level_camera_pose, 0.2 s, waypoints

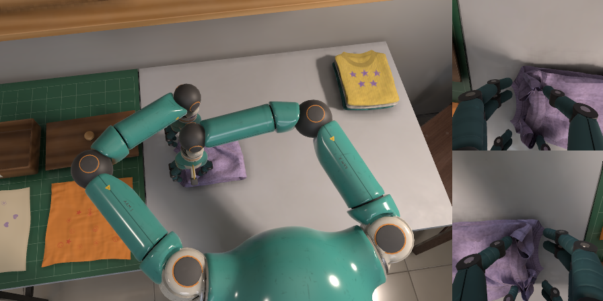R -104 1094 432, -11 99 -2, -98 -11 -18, 50, tips 0 -34 145, 12 33 146, -12 33 146. L -125 1094 549, -12 99 -2, 98 12 19, 49, tips 0 34 146, 12 -33 147, -12 -33 147. Base. Camera 1140, 0 91 42, 100 0 0
R474773358489599498402489482050t500500500i500500500m500500500 L469774387488599498598512519049t500500500i500500500m500500500 B500500500

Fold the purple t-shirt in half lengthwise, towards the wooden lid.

R471773357489599498402489482050t500499500 L466774387489599498598512518050
